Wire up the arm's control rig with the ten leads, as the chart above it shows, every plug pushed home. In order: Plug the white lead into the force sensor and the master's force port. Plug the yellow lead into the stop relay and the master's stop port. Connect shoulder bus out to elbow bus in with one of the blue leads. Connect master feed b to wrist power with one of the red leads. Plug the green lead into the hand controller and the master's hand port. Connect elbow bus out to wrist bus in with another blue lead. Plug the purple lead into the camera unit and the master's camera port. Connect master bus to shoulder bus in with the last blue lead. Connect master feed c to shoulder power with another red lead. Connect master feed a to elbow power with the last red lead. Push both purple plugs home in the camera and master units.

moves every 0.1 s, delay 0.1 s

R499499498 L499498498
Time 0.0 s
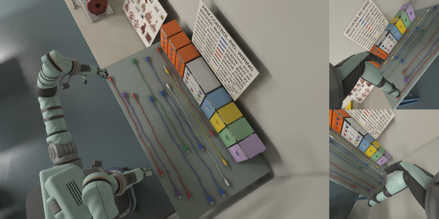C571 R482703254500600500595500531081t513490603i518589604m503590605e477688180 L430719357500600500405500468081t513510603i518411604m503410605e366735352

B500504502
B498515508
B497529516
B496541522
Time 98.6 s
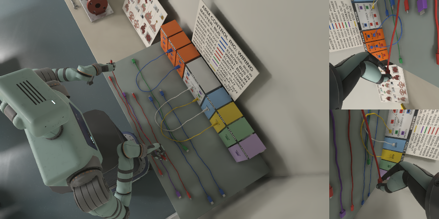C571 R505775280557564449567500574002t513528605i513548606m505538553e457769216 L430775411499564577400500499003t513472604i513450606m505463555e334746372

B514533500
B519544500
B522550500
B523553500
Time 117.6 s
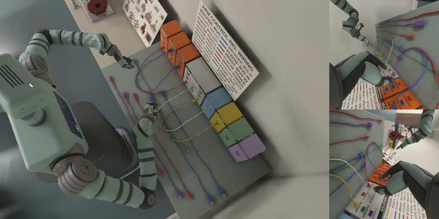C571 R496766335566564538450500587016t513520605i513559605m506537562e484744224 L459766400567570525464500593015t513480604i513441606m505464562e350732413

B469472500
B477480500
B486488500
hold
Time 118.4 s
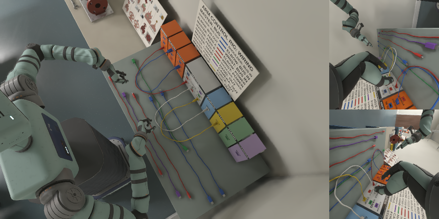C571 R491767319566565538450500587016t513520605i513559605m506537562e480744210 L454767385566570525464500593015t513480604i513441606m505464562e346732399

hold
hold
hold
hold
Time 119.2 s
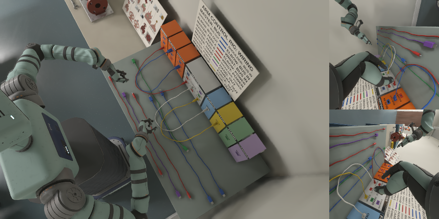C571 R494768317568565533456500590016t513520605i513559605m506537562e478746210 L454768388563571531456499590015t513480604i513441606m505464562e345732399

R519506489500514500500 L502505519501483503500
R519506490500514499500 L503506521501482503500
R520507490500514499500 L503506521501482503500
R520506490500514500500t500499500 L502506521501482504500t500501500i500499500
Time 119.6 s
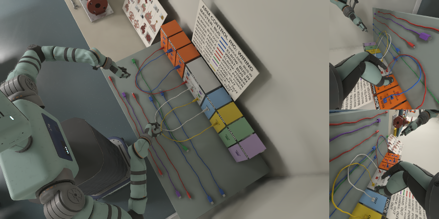C571 R502770313573565520473500596016t513520605i513559605m506537562e474750210 L454770396551573545437496578015t513480604i513441606m505464562e346734398

R520506489500514500500 L502505521502483504500
R519506489500514499500 L503505520502483503500
R519506489500514499500 L503506520501482503500
R519506490500514500500i500501500 L503505520501482503500
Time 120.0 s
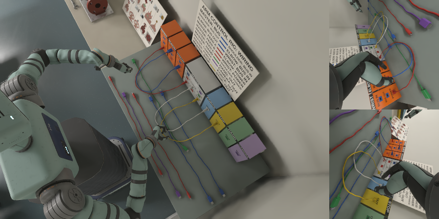C571 R511774308576565505494500600016t513519605i513559605m506537562e470754212 L455774406533575557419491558017t513481604i513440606m505464562e350740396

R519506491500514500500 L503506520502483503500
R518507491500513499500 L503506519503483502500
R515507492500513499500 L503506516503482500500
R513508493500514500500 L502507513503482499500e514520484
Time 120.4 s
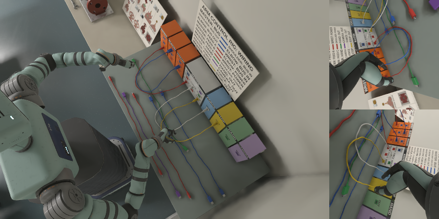C571 R521778303575565487517500599017t513519605i513560605m506537562e466759217 L456778417512575566406487532017t513481604i513440606m505464562e358747392

R513508493500514500500 L501508513504483498500
R512507494500514499500 L501508513505483498500
R512507494500514499500 L502507512504483498500
R513508494500514500500 L503507512504483497500
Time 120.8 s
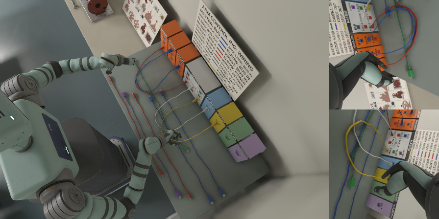C571 R526782301571565473535500594017t513519605i513560605m506537562e463761222 L456781423498572570401489509017t513481604i513440606m505464562e363753387

R513508494500514500500 L503508513505482497500
R512508494500513499500 L502508513505482498500
R512508495500513499500 L502508512504483498500
R511510495500513500500 L502509511504484497500
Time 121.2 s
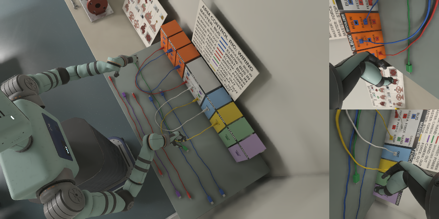C571 R532786298564564459554500584017t513519605i513560605m506537562e461763229 L457785429481568571402493481017t513481604i513440606m505464562e371758380

R507514496500511500500 L501514509504484497500
R503517498500509500500 L502517506504485498500t500501500i500499500
R501515500500507500500 L501518502503488499500
R500512500500505500500 L501515499502492499500
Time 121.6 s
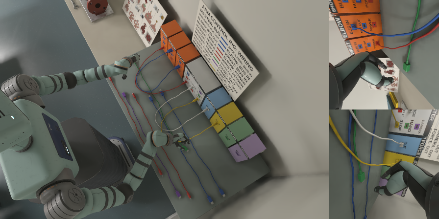C571 R535793296556564448568500574017t513519605i513560605m506537562e460764237 L457792433467565568409498458017t513481604i513440606m505464562e380760375

R499506499 L500509498501496499500
hold
hold
hold
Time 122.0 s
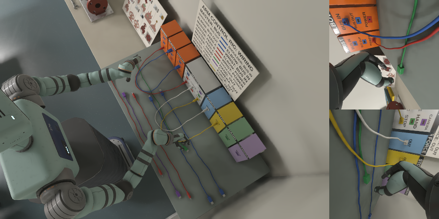C571 R536796296554564446571500571017t513519605i513560605m506537562e459764239 L457796433462565567413500451018t512482604i513439606m505464562e383760372

R500506499 L500505499t500499500i500502499
R500513498t500502500i500499500 L500512499500499500500t500498500
R500515498t500501500 L500514499t500496499i500505499
R499515498 L500513499t500499500i499501500
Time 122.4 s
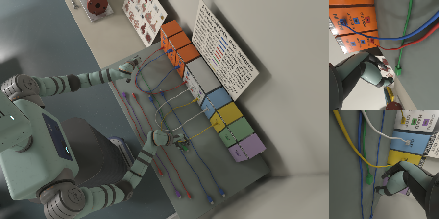C571 R536800296554564446571500571016t513519605i513560605m506537562e459764239 L458800433462565566413500450016t513481604i513441605m505464562e384760372

R499512499i500499500 L499511499t500497500i500502500
R499508499 L499508499t500501501i500499501
R499506499 L499506499
R499504500 L499504499t500501500
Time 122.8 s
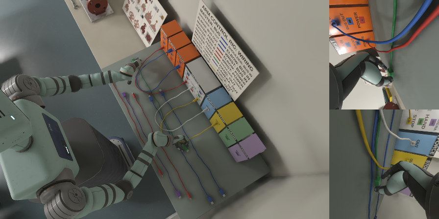C571 R536805295554564446571500571015t513520605i513559605m506537562e459764240 L458805433462564566413500450013t513479604i513442605m505464562e385760371

R500502500
hold
R499499499
Rt500504500i500497500 Lt500497500i500504499
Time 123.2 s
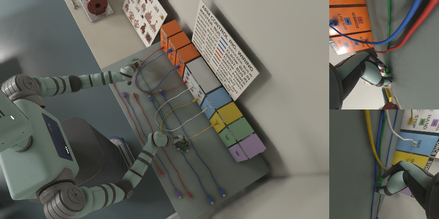C571 R536807296554564446571500571015t512520605i513559605m506537562e459764240 L457807433462565566413500450015t513480604i513441606m505464562e385760371

Rt500506500i500495500 L500499500t500495500i500507499
Rt500506500i500494500 Li500506500
Rt500506500i500494500 Lt500496500i500504500
Rt501506500i501494500 Lt500496500i500504500
Rt501506500i501493500 Lt500496500i500506500
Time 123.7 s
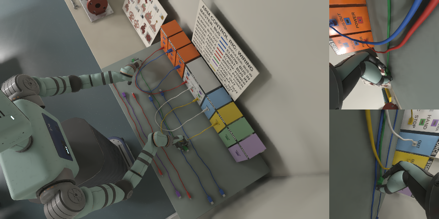C571 R536807296554564446571500571007t512526605i513554606m506537562e459764240 L458807433462565566413500450007t512475604i513447606m505464562e385760371

Rt501505498i501494498 Lt501499499i501503499
Rt501511497i502488497m500500498 Lt501495498i501506498m500500499
Rt502516495i503484495m500500497 Lt501491497i501509496m500500497
Li501509497
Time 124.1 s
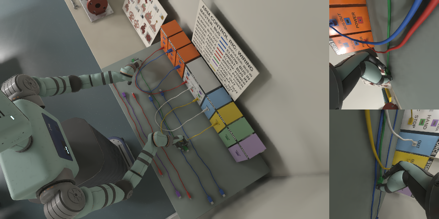C571 R536807296554564446571500571005t512527605i513552606m506537562e459764240 L458807433462565566413500450006t513475604i513449605m505463562e385760371

Rm500500497 Lt501492498i501507498m500500497
Rm500500497 Lt501495499i501503499m500500497
hold
Lm500500497
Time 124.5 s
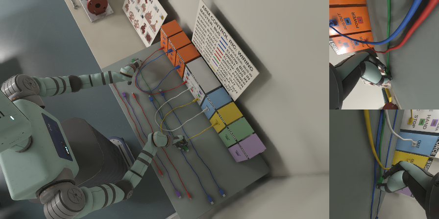C571 R536807295554564446571500571004t513528605i514552607m506537557e459764240 L457807433462565566413500450006t513475604i513449605m505463557e385760371

Rm500500497 Li500504499
R499498499 L499497499
R499489499e503499496 L499488498
R497479498500499500500m500500498e502499493 L496478498500501500500
R489470495500498500500t501511497i501488496 L490470493500502500500
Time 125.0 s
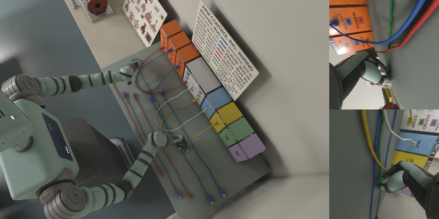C571 R536805295554564446571500571004t513528605i514552607m506537555e460764239 L457805433462565566413500450006t513474604i513448605m506463556e385761371

R481465492500497500500t501510497i500489496 L483465488501503500500t500495499i501506498
R475465489500496499500t501511497i501488496 L476465484501505500500t500494499i501507498e469507500
R471468487500495499500t501512497i501487496 L473468481500507500500t500493498i501508497m500499499e465506500
R468472485499494500500t501514496i502486496m500501500 L470472479500508501500t500491498i501509498m500499498e462505498
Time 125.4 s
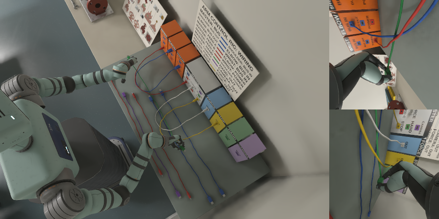C571 R527790292557565450566500575004t513528605i513552606m506537553e453767230 L450790427467565569410500457006t513474604i513449605m506463556e369764371

R466476483499492500500t501515495i502485495 L468475478501509501500t500490497i501510497
R464478483500491500500 L467478477501511500500i502510497m500500498
R464479483500491500500m500500499e483501472 L467480477500511500500
R469483486499493500500e487499477 L471483480500509500500t501490497
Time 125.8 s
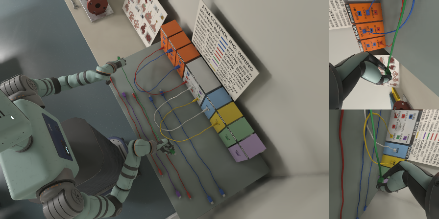C571 R514781286562565456557500582004t512528605i513552606m506538553e446769221 L438781419477564573405501469005t512474604i513449605m506462554e355764370

R477487489499495500500e490500484 L479487485500507501500
R488493494500497500500e494500491 L489493492
hold
Rt502513496i502486495 L500499500t501492498i501508497
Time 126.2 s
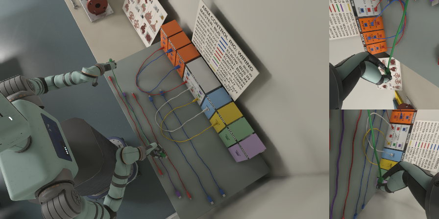C571 R504775282566565462550500587004t512528605i513552606m506538552e442769213 L429775412485564575402500480005t512474604i514449605m506462553e343762369

Rt501509498i501489497m500500501 Lt501495499i500505499
Rt501508498i501491498m500500502 Lt501496499i500504499m500500501
Lt501496499m500500502
Rm500499502
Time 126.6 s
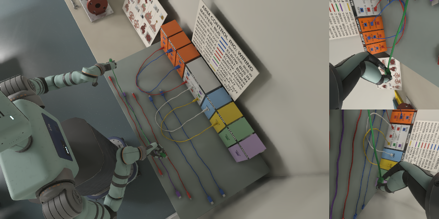C571 R504775282566565462550500587005t512527605i513552606m506538553e442769213 L429775413484564575402500479006t513474604i513448606m506462553e343762369

Rm500499502 L498498499m500500502
hold
hold
hold
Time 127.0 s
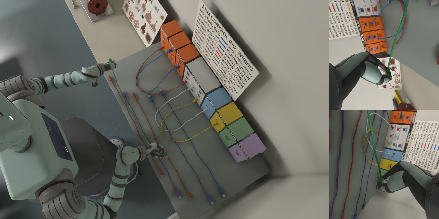C571 R504775282566565462550500587004t512527605i513552607m506537555e442769213 L429775412484564575402500479006t513474604i513448606m506463555e342762369

hold
hold
hold
hold
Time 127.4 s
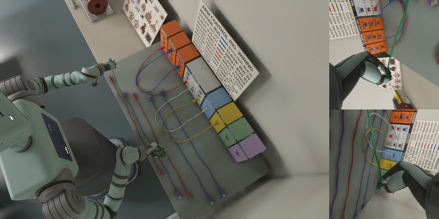C571 R504775282566565462550500587004t512527605i513552607m506537556e442769213 L429775412484564575402500479006t513474604i513448606m506463555e342762369

hold
hold
hold
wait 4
B502498500
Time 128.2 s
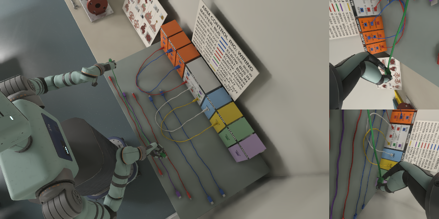C571 R504775282566565462550500587004t512527605i513552607m506537556e442769213 L429775412484564575402500479006t513474604i513448606m506463555e342762369

B509492500
B521483500
B531474499
B539468499
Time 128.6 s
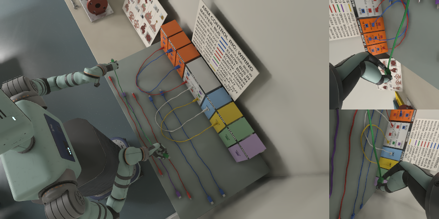C571 R510774281567564462550500587004t512527605i513552607m506537556e448769212 L434775411485565575402501479006t513474604i513448606m506463555e348762368

B542465499
B541466499
B535471499
L494499501500500499500 B526479500
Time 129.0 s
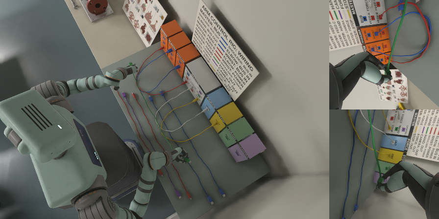C571 R536776276566565462550500586004t512527605i513552607m506537556e470769208 L461775407484564575402499480006t513474604i513448606m506463555e371762364

B515488500
hold
hold
hold
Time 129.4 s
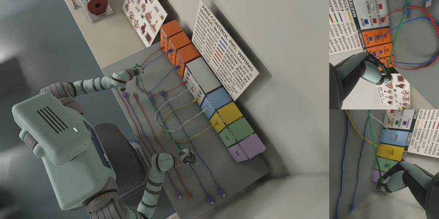C571 R542775275566565462550500586004t512527605i513552607m506537556e479769206 L467775406484564575402500480006t513474604i513448606m506463555e379762362

hold
hold
hold
hold
